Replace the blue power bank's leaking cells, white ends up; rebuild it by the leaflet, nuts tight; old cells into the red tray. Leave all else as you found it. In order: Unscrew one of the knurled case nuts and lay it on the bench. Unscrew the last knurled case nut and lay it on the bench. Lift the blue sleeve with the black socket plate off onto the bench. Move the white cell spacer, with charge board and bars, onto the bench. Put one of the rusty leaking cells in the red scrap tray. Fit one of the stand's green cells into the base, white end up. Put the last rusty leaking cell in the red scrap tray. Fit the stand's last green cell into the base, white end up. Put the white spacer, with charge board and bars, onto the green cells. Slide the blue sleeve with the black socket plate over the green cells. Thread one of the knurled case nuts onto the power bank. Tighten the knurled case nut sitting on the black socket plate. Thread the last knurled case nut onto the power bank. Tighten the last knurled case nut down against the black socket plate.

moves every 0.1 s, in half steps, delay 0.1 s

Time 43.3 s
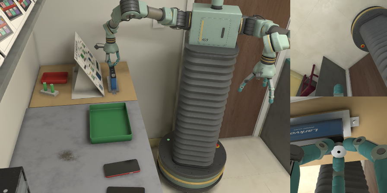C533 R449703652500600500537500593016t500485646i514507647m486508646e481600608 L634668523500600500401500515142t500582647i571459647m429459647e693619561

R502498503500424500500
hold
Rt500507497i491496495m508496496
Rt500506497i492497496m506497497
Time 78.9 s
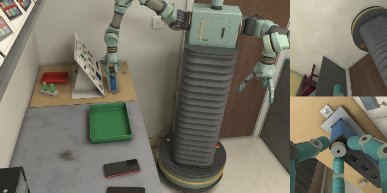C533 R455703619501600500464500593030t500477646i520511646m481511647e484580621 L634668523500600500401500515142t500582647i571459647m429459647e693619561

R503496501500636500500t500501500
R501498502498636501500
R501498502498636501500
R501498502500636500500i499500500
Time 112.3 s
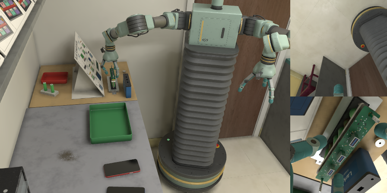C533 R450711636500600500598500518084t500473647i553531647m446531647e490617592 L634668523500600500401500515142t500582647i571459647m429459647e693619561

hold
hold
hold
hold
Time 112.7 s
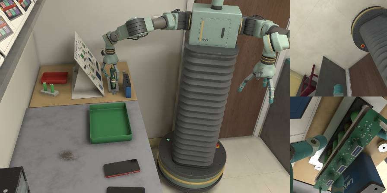C533 R450714636500600500598500518084t500473647i553531647m446531647e490620592 L634668523500600500401500515142t500582647i571459647m429459647e693619561

R502496503t500507502i492495500m508496500
hold
Rt500508502m507496500
Rt500512499
Rt500511498
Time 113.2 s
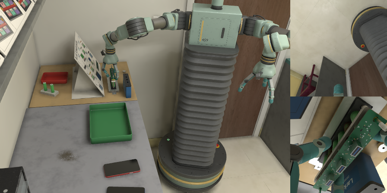C533 R450714636500600500598500518069t500481649i546527647m454527647e490620592 L634668523500600500401500515142t500582647i571459647m429459647e693619561

Ri499499499
hold
Rt500505498i499498499m501499500
Rt500506497m502498500
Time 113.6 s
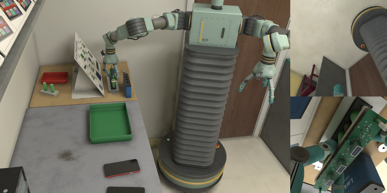C533 R450714636500600500598500518063t500488648i546527646m454527647e490620592 L634668523500600500401500515142t500582647i571459647m429459647e693619561

Rt500507496i498497500m502497500
Rt500508495m502496499
Ri498495501m503495499
Rm503494499
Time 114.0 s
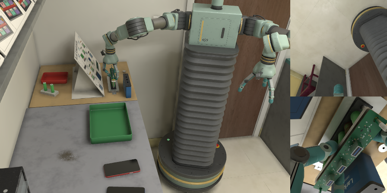C533 R450714636500600500598500518062t500490646i545527646m455527646e490620592 L634668523500600500401500515142t500582647i571459647m429459647e693619561

hold
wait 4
R503494501
R503490501
R503484501
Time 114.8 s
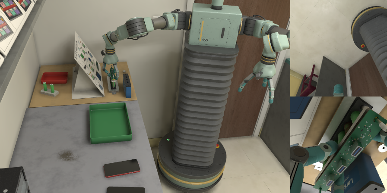C533 R450714636500600500598500518061t500490646i545527647m455527646e490620592 L634668523500600500401500515142t500582647i571459647m429459647e693619561

R502480503
R502480503
hold
hold
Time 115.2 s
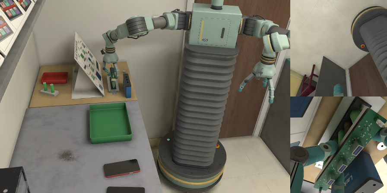C533 R450712636500600500598500518061t500490646i545527647m455527646e490618592 L634668523500600500401500515142t500582647i571459647m429459647e693619561

hold
hold
R503476501502498496500
R503458501504498491500
R503442501
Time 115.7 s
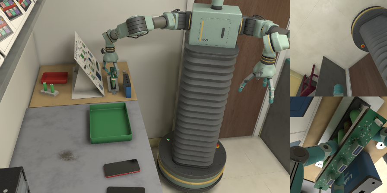C533 R450711636500600500598500518061t500490646i545527647m455527646e490617592 L634668523500600500401500515142t500582647i571459647m429459647e693619561

R505442508503500493500
R522458531
R542476559
R561498589
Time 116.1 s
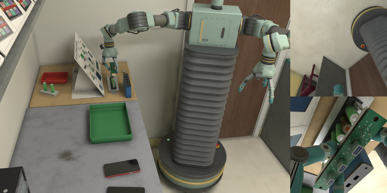C533 R451703637504600502598495519061t500490646i545527647m455527646e491611592 L634668523500600500401500515142t500582647i571459647m429459647e693619561

R574514605e460488542
R574534609
R569554598
R552580574
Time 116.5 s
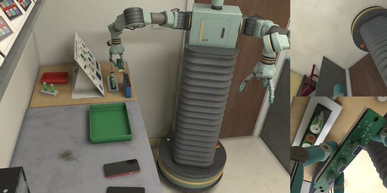C533 R461704652504600502598495519061t500490646i545527647m455527646e485609599 L634668523500600500401500515142t500582647i571459647m429459647e693620561

R534598547
R519596526
R510578512
R506554506
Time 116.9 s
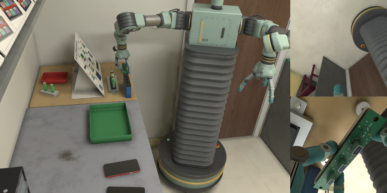C533 R468719662505600502598495519061t500490646i545527647m455527646e476620606 L634668523500600500401500515142t500582647i571459647m429459647e693620561

R504534502
hold
hold
hold
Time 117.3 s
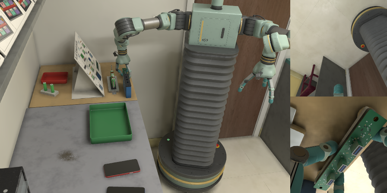C533 R468727663505600502598495519061t500490646i545527647m455527646e475626607 L634668523500600500401500515142t500582647i571459647m429459647e693620561

hold
Rt500491500i509505500m491505500
Rt500493499i513507499m487508499
Rt500493498i513508498m487508498
